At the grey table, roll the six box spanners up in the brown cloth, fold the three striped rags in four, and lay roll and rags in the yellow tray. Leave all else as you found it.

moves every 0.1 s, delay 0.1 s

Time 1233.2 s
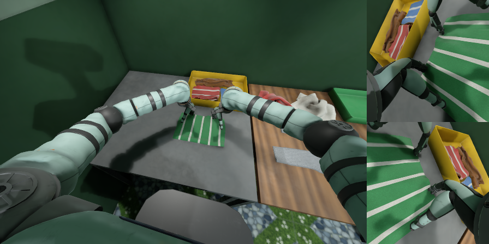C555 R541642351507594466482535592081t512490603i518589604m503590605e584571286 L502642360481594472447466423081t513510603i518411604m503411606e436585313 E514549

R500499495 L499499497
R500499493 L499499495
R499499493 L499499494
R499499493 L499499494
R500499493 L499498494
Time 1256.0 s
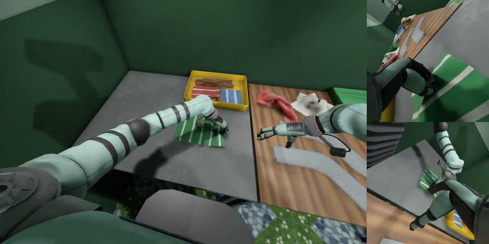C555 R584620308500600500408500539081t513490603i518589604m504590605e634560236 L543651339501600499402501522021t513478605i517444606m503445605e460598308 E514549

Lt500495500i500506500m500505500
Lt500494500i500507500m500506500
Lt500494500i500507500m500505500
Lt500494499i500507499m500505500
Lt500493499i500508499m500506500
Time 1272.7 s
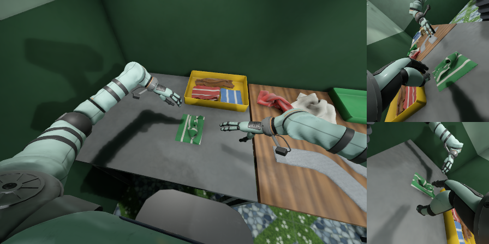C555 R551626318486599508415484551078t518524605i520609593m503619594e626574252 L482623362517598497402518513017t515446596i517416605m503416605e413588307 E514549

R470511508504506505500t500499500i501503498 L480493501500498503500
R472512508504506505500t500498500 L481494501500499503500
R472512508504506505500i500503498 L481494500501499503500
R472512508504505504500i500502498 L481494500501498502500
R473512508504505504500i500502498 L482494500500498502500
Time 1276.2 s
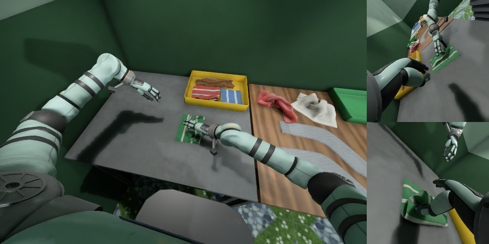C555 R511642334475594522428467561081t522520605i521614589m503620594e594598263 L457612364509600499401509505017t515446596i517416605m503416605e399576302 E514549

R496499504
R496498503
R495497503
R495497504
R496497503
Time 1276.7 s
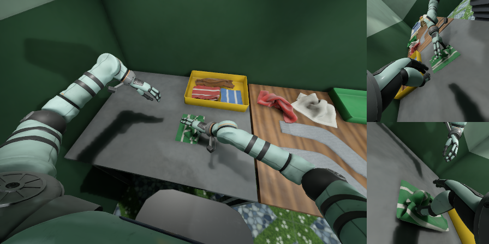C555 R508642337475594522428467561081t522520605i521614589m503620594e590598266 L457612364509600499401509505017t515446596i517416605m503416605e399576302 E514549

R496496502
R495495502
R495495502
R496494501
R496494500
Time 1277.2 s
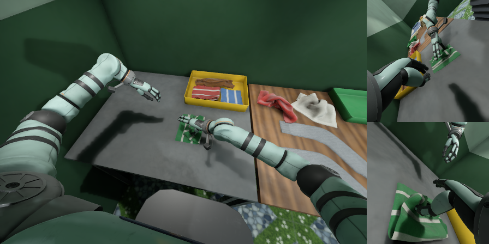C555 R505640339475594522428467561081t522520605i521614589m503620594e588597268 L457612364509600499401509505017t515446596i517416605m503416605e399576302 E514549

R496494499
R496494499
R497495499
hold
R500498499
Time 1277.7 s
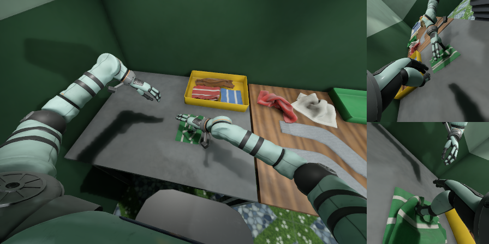C555 R503638340475594522428467561081t522520605i521614589m503620594e586597269 L457612364509600499401509505017t515446596i517416605m503416605e399576302 E514549

hold
hold
R501498499
hold
R501498499
hold
R501498499
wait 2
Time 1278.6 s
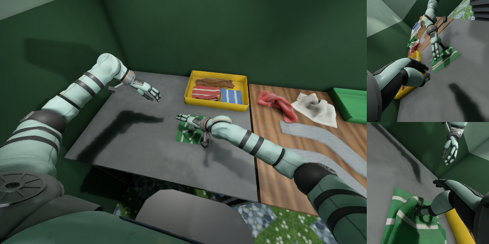C555 R503638340475594522428467561081t522520605i521614589m503620594e586597269 L457612364509600499401509505017t515446596i517416605m503416605e399576302 E514549

hold
R499498499
R497498499
R495499499
R494499499
R494499499
R494499500
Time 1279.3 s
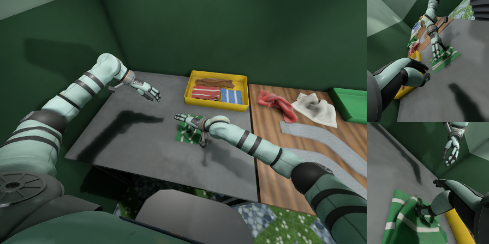C555 R501638340475594522428467561081t522520605i521614589m503620594e585597270 L457612364509600499401509505017t515446596i517416605m503416605e399576302 E514549

R494499500
R494499499
R493500499
R494501499
R495501498
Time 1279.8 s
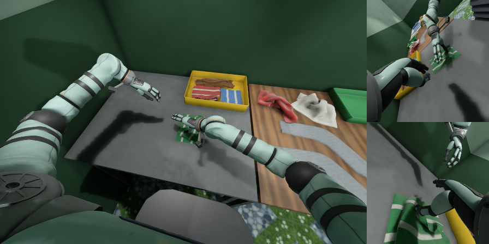C555 R496639340475594522428467561081t522520605i521614589m503620594e581598271 L457612363509600499401509505017t515446596i517416605m503416605e399576302 E514549

R494501498
R494501499
R494501498
R494501498
R495502498
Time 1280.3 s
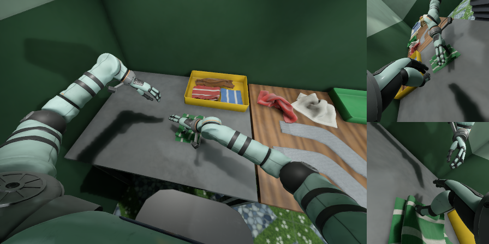C555 R493640340475594522428467561081t522520605i521614589m503620594e578599271 L457612364509600499401509505017t515446596i517416605m503416605e399576302 E514549

R495502498
R495501498
R496501498
R497501498
hold
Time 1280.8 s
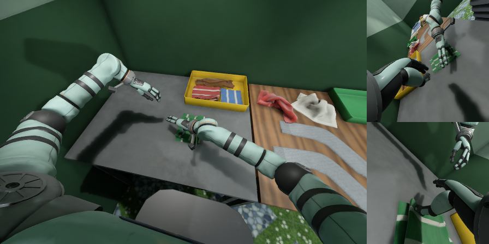C555 R490642340475594522428467561081t522520605i521614589m503620594e575600271 L457612363509600499401509505017t515446596i517416605m503416605e399576302 E514549

hold
hold
R500497498
R500495498
R500491498
R501489498
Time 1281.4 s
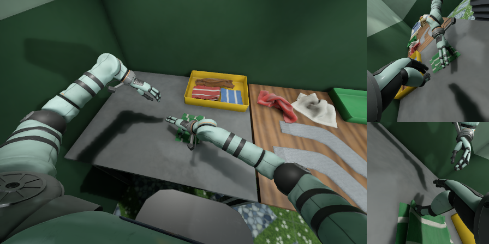C555 R489642340475594522428467561081t522520605i521614589m503620594e575600270 L457612363509600499401509505017t515446596i517416605m503416605e399576302 E514549

R502487497
R504485496
R509484494499499499500
R515483492498498498500
R520482491498498498500
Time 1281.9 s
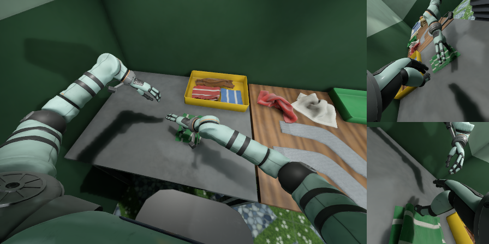C555 R492635338475595521428468561081t522520605i521614589m503620594e578599271 L457612363509600499401509505017t515446596i517416605m503416605e399576302 E514549

R524482490498497497500
R526483488498496497500
R528484488497496497500
R532486488497497497500
R536489487497497497500
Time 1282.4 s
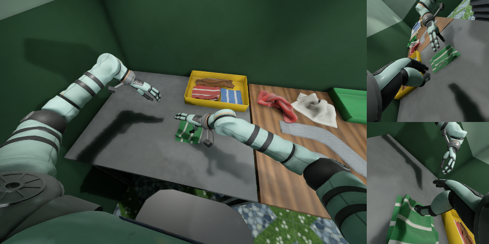C555 R507625332480597515422475558081t522520605i521614589m503620594e596589270 L457612363509600499401509505017t515446596i517416605m503416605e399576302 E514549

R539492486497496496500
R540493486497496496500
R541494486497496496500
R541494486497496496500
R540494486497497496500
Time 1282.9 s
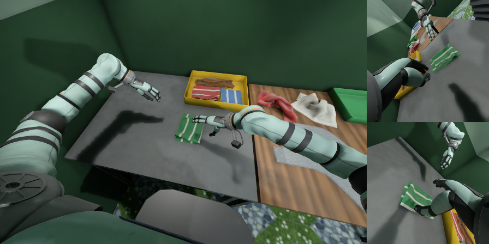C555 R526622325486598510418482554081t522520605i521614589m503620594e609580264 L457612364509600499401509505017t515446596i517416605m503416605e399576302 E514549

R540494486498497496500 L500498499
R537495487498496497500
R533495489497497497500
R524496492498498498500
R515497494499498499500
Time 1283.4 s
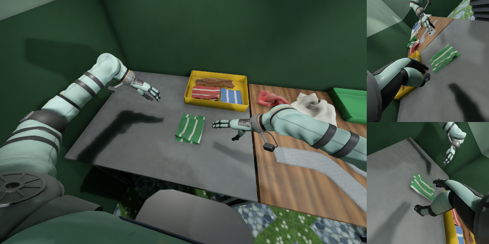C555 R548619318492600505413491549081t522520605i521614589m503620594e622569253 L456612364509600499401509505017t515446596i517416605m503416605e399576302 E514549

R507498497
hold
R500499499
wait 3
R500499499
hold
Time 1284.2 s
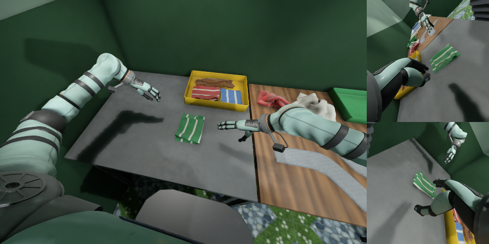C555 R551619317492600504413491548081t522520605i521614589m503620594e623569251 L456612364509600499401509505017t515446596i517416605m503416605e399576302 E514549

hold
R499499499 Lt499510505i500502501m500498500
Lt498514507
Lt498514506i500501501
Lt497513505i500499500
Lt498509503i500497500
hold
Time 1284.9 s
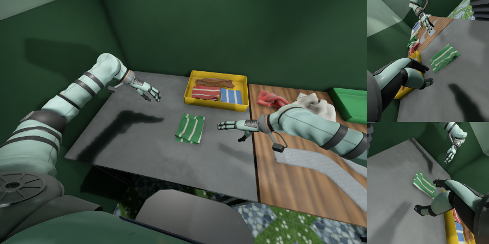C555 R551619317492600504413491548081t522520605i521614589m503620594e623569252 L456612364509600499401509505034t512462603i517416606m503414605e399576302 E514549

hold
Lt500502500i500498500
Lt500501500
Li500499500
hold
